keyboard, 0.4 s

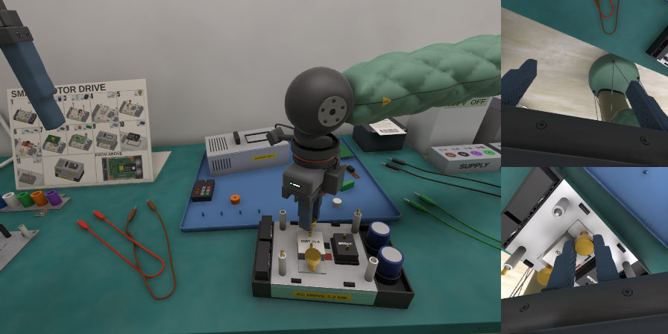R 83 315 325, 0 100 0, 61 0 79, 22. L -256 68 216, 0 100 0, 99 0 16, 110. Camera 1251, -4 53 85, 100 7 0

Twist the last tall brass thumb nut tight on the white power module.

R> e17 x5
